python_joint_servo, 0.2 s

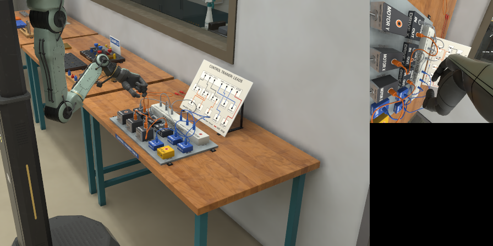R joints -30 -6 125 -45 -85 -34, 502 27 199, 24 -82 -52, 86 43 -27, 13, tips 22 34 129, 23 79 130, 8 53 89, -13 48 80. Torso joints 681. Base. Camera -434 -1842 1078, 48 76 -44, 85 -53 1
arm.servo_j([-0.526, -0.112, 2.180, -0.785, -1.477, -0.593])
arm.gripper.move(0.013)
arm.move_thumb(0.022, 0.034, 0.129)
arm.move_index(0.023, 0.079, 0.130)
arm.move_middle(0.008, 0.053, 0.089)
arm.move_ring(-0.013, 0.048, 0.080)
torso.move(0.681)
base.move(0.000, 0.000, 0.000)

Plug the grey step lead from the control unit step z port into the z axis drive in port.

arm.servo_j([-0.475, -0.112, 2.229, -0.611, -1.460, -0.733])
arm.move_thumb(0.022, 0.033, 0.129)
arm.move_ring(-0.013, 0.048, 0.079)
